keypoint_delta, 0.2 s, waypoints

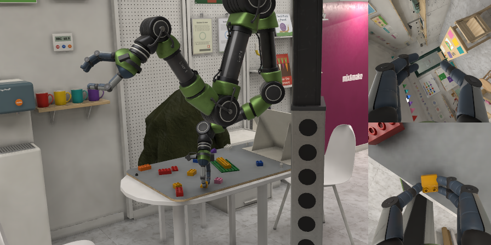R 65 647 1789, 0 100 -1, 20 1 98, 26, tips 0 -21 145, 12 22 146, -12 22 146. L -277 100 1213, -96 29 -2, 27 84 -47, 43, tips 0 30 145, 12 -29 146, -12 -29 146. Base. Camera 1422, -1 20 98, 100 4 0

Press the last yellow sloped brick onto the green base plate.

R520477535510501516488500488t500515495i500487496m500487496 L501500500500503498498496502t500500500i500500500m500500500 B500500500
